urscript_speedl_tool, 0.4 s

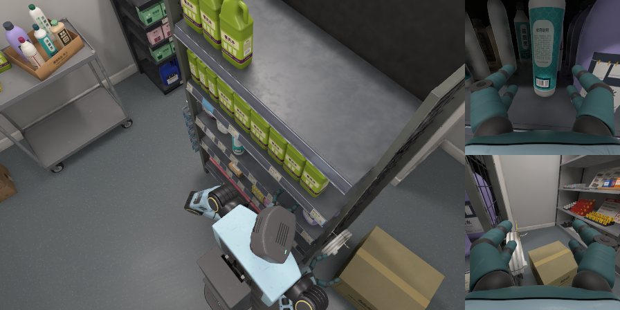R 374 1549 271, 94 1 34, 34 0 -94, 90, tips 19 -53 131, 19 53 131, -19 53 131, -19 -53 131. L 228 1559 605, 73 1 68, 68 0 -73, 87, tips 19 52 132, 19 -51 132, -19 -51 132, -19 50 132. Base. Camera 1655, -3 88 48, 100 3 0

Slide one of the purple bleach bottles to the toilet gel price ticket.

speedl(in_tool([0.000, 0.000, 0.000, 0.00, 0.00, 0.00]), a=5) # right
rq_move(51) # right
set_thumb([0.000, 0.000, 0.000]) # right
set_index([0.000, 0.000, 0.000]) # right
set_middle([0.000, 0.000, 0.000]) # right
set_ring([0.000, 0.000, 0.000]) # right
speedl(in_tool([0.000, 0.179, -0.086, -0.11, -0.01, 0.00]), a=5) # left
rq_move(1) # left
set_thumb([0.000, 0.039, -0.007]) # left
set_index([0.000, -0.039, -0.007]) # left
set_middle([0.000, -0.039, -0.007]) # left
set_ring([0.000, 0.038, -0.007]) # left
set_base([0.000, 0.000, 0.000])
